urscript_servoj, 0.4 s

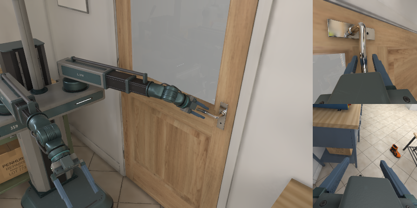R joints 3 31 56 1 -35 0, 732 -199 1008, 82 -3 -58, -4 -100 -1, 80. L joints 16 110 81 -48 -58 -9, 699 510 1008, 33 75 -57, 4 -62 -79, 38. Torso joints 656. Camera 1281 -434 1665, -61 62 -49, 71 70 2
servoj([0.0447, 0.031, 0.056, 0.0114, -0.6117, -0.0061]) # right
rq_move(0) # right
servoj([0.2757, 0.110, 0.081, -0.8357, -1.0189, -0.1553]) # left
rq_move(135) # left
set_torso([0.656])

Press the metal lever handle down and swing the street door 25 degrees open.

servoj([0.0447, 0.032, 0.056, 0.0110, -0.6129, -0.0057]) # right
servoj([0.2750, 0.114, 0.085, -0.8179, -1.0543, -0.1195]) # left
rq_move(255) # left
